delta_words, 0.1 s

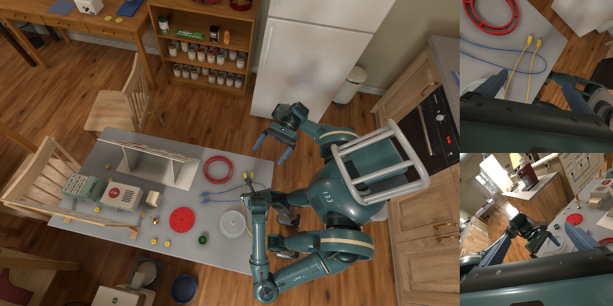R 172 752 410, -59 32 -74, -68 31 67, 110. L 155 978 331, 11 86 50, 97 -21 15, 110. Base. Camera 1151, 3 88 48, 100 -4 0

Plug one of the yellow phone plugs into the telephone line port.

R right 0 L left 15 down 4 near 8 tipnear 5 cw 1 tipleft 7
